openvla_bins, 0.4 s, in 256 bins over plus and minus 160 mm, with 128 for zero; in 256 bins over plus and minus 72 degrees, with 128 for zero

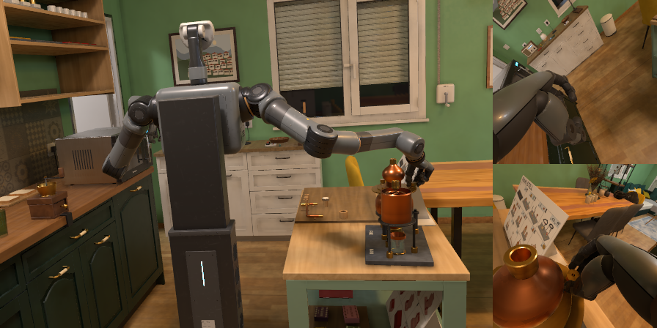R 631 68 1735, -10 84 54, 89 -16 42, 21, tips 17 27 124, 25 66 125, 6 65 124, -13 42 58. L -432 -102 2198, 8 98 19, -22 21 -95, 17, tips 17 -23 108, 26 -69 109, 6 -44 75, -13 -40 67. Base. Camera 1464, -8 -98 -20

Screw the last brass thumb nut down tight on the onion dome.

128 127 129 115 70 107 73 128 126 128 128 129 128 128 130 128 128 128 128 128 128 128 128 128 128 45 128 128 128 128 128 128 128 128 128 128 128 128 128 128 128
